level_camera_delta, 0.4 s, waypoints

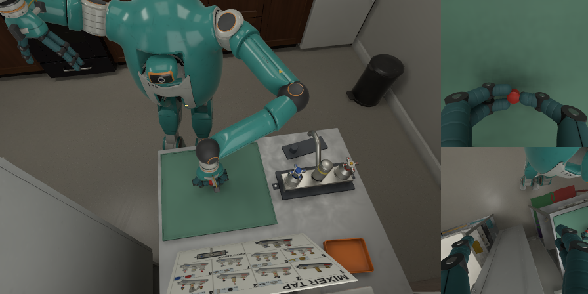R -485 488 572, 0 100 0, 99 0 -13, 126, tips 0 -75 146, 12 74 147, -12 74 147. L -45 852 343, -1 100 -1, -96 -1 -27, 11, tips 0 15 129, 12 -12 131, -12 -13 130. Base. Camera 877, -1 86 50, 100 1 0

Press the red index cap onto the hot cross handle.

R500500500 L582457507500500500489t500499499i500502500m500502500 B500500500
